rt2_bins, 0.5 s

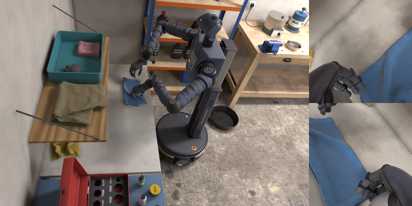R 497 -132 865, 0 0 -100, 86 51 0, 29, tips 15 25 124, 21 69 126, 4 69 125, -13 70 121, -27 72 109. L 504 110 874, 1 -1 -100, -100 10 -1, 38, tips 15 -20 125, 21 -74 126, 4 -73 126, -13 -74 121, -28 -76 109. Base. Camera 673 1385 2204, -16 -66 -73, -99 9 13

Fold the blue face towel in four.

0 128 128 128 128 128 128 176 128 128 128 128 128 128 128 128 128 128 128 128 128 128 128 106 132 122 130 129 138 153 128 128 128 128 128 128 128 128 128 128 128 128 128 128 128 128 128 128
